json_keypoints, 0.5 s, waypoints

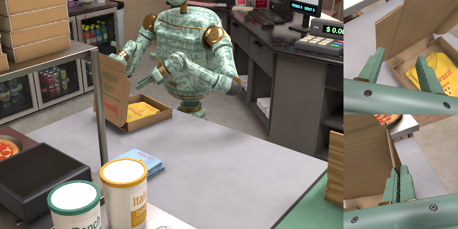R 542 -116 1085, 92 -8 -39, -9 -100 -1, 2. L 550 176 1097, 57 -62 -54, -77 -63 -8, 52. Base. Camera 1730 1556 1810, -64 -64 -43, -70 71 -1
{"right": {"points": [432.1, -107.2, 1132.2, 543.0, -105.5, 1085.1, 541.0, -127.5, 1084.9]}, "left": {"points": [481.6, 250.1, 1161.5, 522.4, 153.0, 1093.6, 577.6, 198.5, 1099.7]}, "base": [0.0, 0.0, 0.000]}

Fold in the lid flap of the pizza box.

{"right": {"points": [432.0, -107.4, 1132.2, 542.9, -106.5, 1085.4, 541.1, -126.5, 1085.0]}, "left": {"points": [521.9, 301.7, 1193.0, 531.3, 189.1, 1138.9, 598.2, 213.9, 1146.5]}}
